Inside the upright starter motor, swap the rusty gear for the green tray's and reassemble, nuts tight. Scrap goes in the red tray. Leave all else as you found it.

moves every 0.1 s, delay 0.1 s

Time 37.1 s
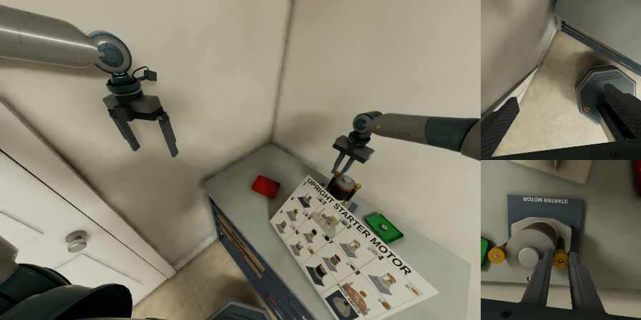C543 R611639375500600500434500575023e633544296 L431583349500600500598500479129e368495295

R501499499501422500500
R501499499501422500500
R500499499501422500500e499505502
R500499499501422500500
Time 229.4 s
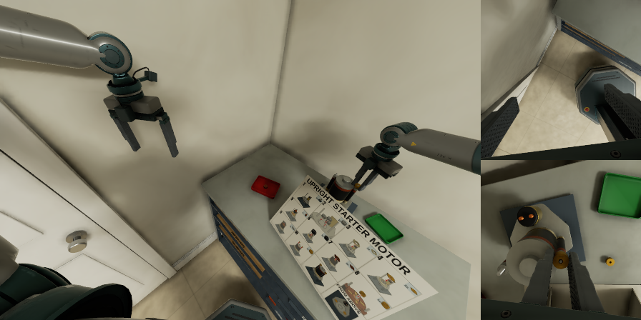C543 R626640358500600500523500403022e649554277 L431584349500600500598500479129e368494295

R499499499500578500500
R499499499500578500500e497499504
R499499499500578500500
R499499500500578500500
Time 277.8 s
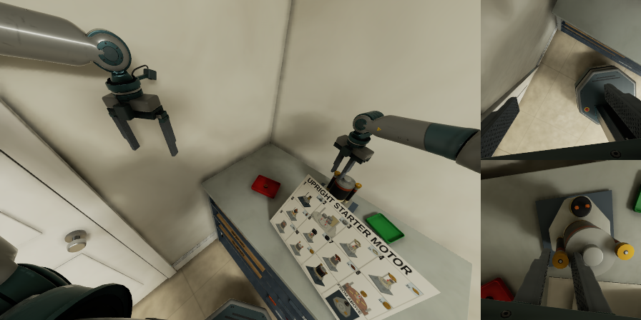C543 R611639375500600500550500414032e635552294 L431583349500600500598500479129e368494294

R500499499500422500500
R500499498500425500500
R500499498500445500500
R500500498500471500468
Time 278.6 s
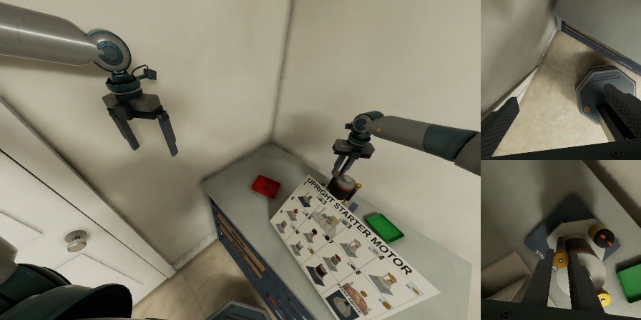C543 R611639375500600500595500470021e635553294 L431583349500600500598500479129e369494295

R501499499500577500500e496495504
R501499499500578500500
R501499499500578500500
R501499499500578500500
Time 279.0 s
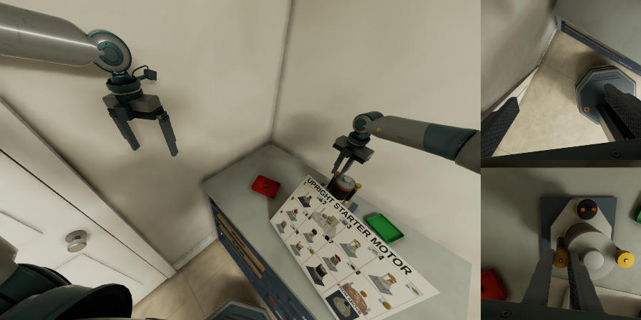C543 R611639375500600500544500410021e635552295 L431583349500600500598500479129e369494295

R501499499500578500500
R501499499500578500500
R501499499500578500500
R501499499500578500500e496496504
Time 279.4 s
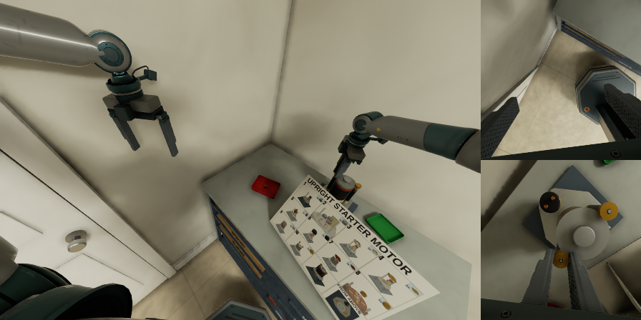C543 R611639375500600500464500407021e635552295 L431583349500600500598500479129e369494295

R501499499500578500500
R501499499500578500500
R501499498500578500500
R501499498500579500500
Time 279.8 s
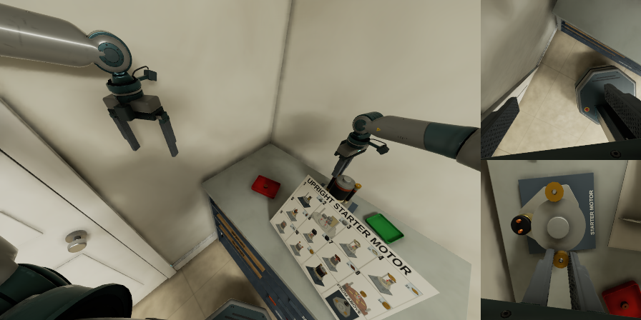C543 R611640375500600500407500464021e635551295 L431583349500600500598500479129e369494295

R501499498500579500500e496496504
R500499498500578500500
R500499498500578500500
R500499498500578500500
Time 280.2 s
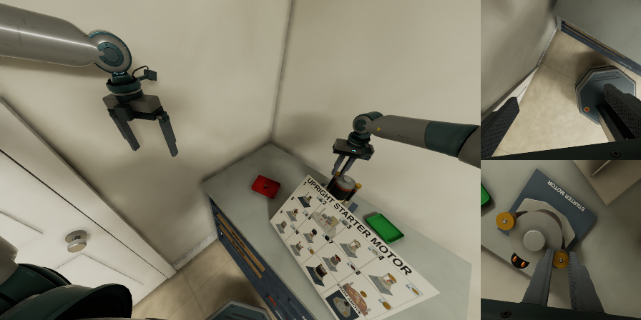C543 R611639375500600500411500545021e634549295 L431583349500600500598500479129e368494295

R500499498500578500500e495496505
R500499498500578500500
R500499499500578500500
R500499499500578500500e494495505
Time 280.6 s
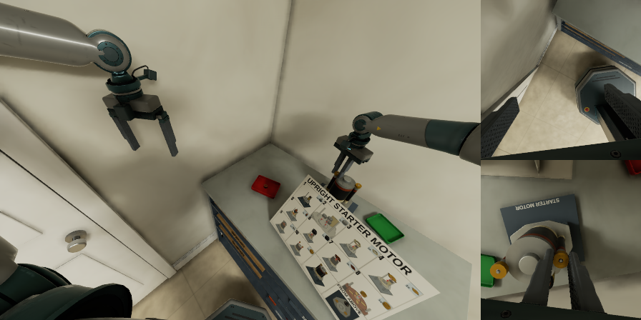C543 R611639375500600500474500596021e634547295 L431583349500600500598500479129e368494294

R500499499500578501500
R500499499500575501500
R500499499500555500500
R500499499500533500500
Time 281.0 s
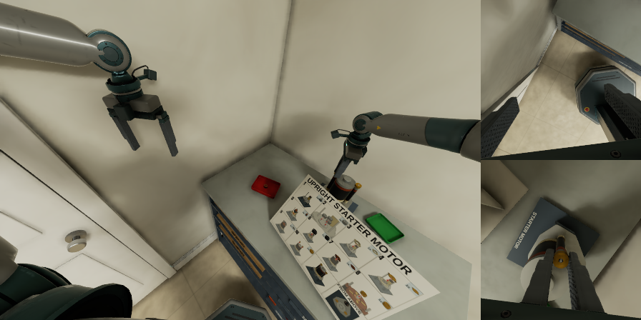C543 R611639375500600500552500585021e633545296 L431583349500600500598500479129e368494295

hold
hold
hold
hold
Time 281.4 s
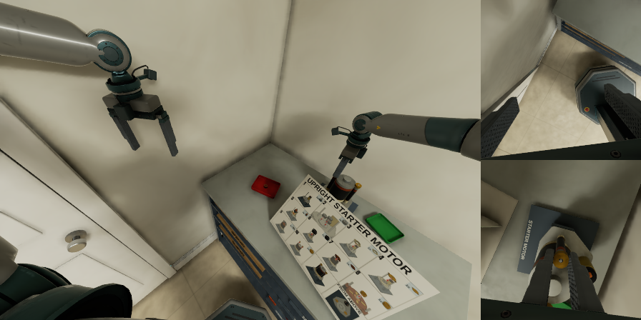C543 R611639375500600500568500574021e633544296 L431583349500600500598500479129e368494295

R500499499500477500511
R500499499500454500500e499504501
R500499499500434500500
R501499498500426500500
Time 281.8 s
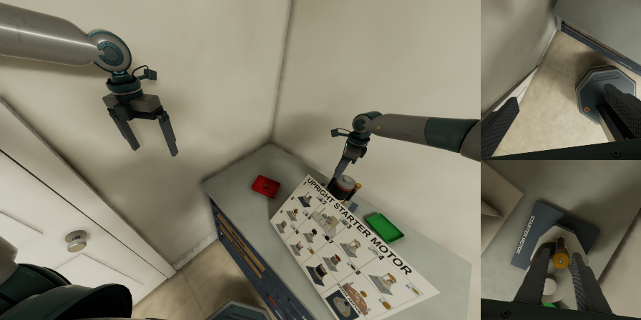C543 R611639375500600500546500589032e633545296 L431583349500600500598500479129e368494295

R501499498500423500500
R500499498500422500500
R500500498500422500500e499506501
R500499499500422500500
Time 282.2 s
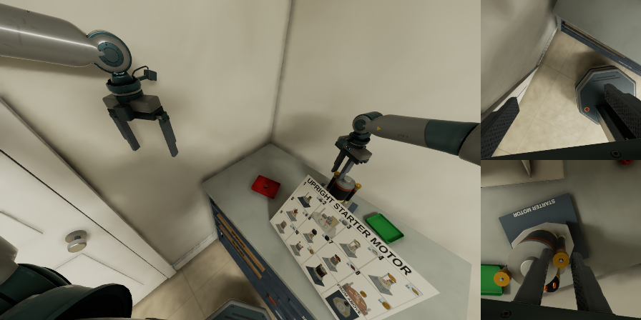C543 R611640375500600500467500595032e634547296 L431583349500600500598500479129e368494295

R500499499500422500500
R500499499500422500500
R500499499500422500500
R500499498500422500500
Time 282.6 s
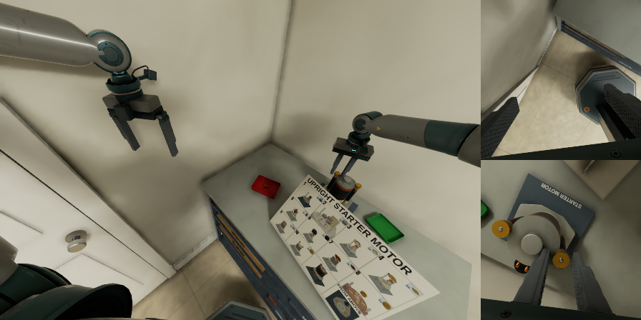C543 R611639375500600500408500539032e634548295 L431583349500600500598500479129e368494294

R500499498500422500500
R500499499500422501500e499504500
R500499499500422501500
R500499499500422500500
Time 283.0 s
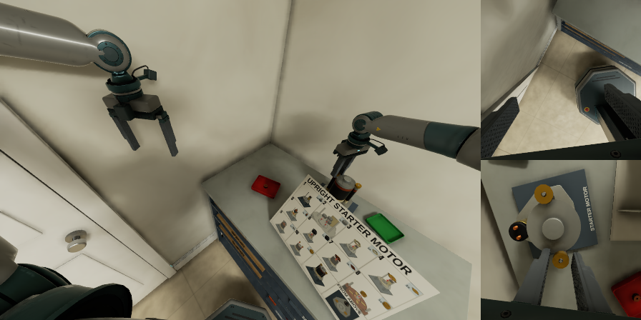C543 R611639375500600500409500458032e634550295 L431583349500600500598500479129e368494295

R500499499500422500500
R500499498500422500500
R501500498500422500500
R500500498500422500500
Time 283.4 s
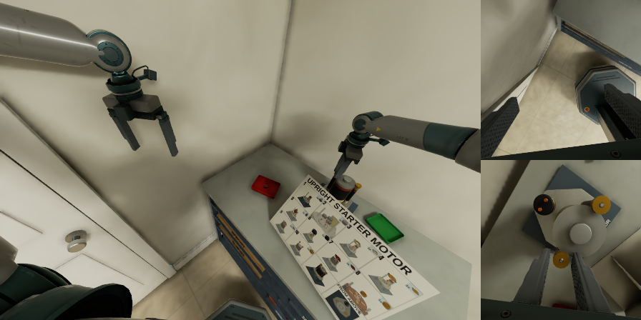C543 R611639375500600500470500405032e635551295 L431583349500600500598500479129e368494295

R500499499500422500500e498503501
R500499499500421500500
R500499499500421500500
R500499499500422500500
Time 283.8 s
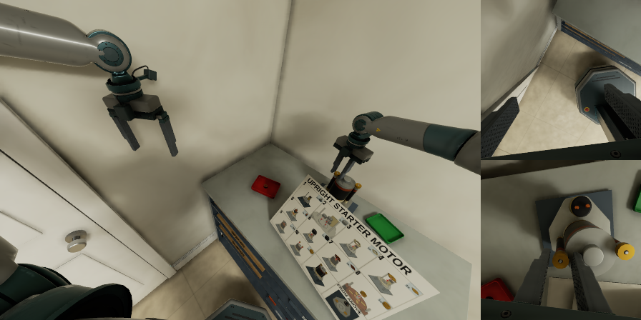C543 R611640375500600500550500414032e635553295 L431583349500600500598500479129e368494295

R500499499500422500500
R500499498500426500500
R500499498500445500500
R500499499500471500468e498500502
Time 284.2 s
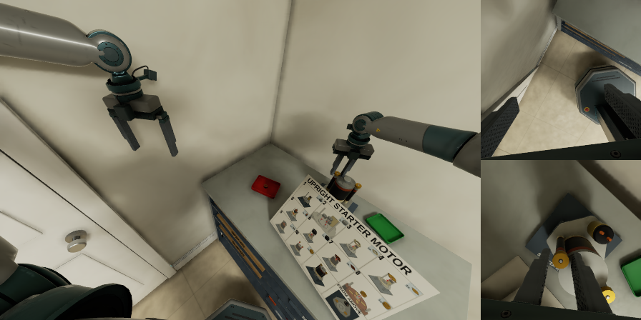C543 R611640375500600500597500477032e635554294 L431583349500600500598500479129e368494295

R500499499500509500500
R500499499500541500500
R500499499500563500500
R501499499500573500500e497497503 Le503500503
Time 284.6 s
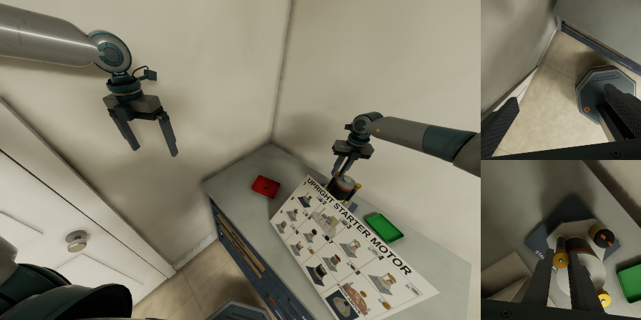C543 R611640375500600500595500470022e635554294 L431583349500600500598500479129e368494295

R501499499500577500500
R501499499500578500500
R501499499500578500500
R501499499500578500500
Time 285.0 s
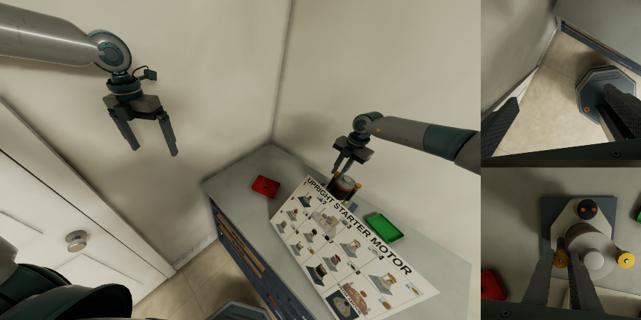C543 R611640375500600500544500410022e635553295 L431583349500600500598500479129e369494295

R501499499500578500500e496496504
R501499499500578500500
R501499499500578500500
R501499499500578500500
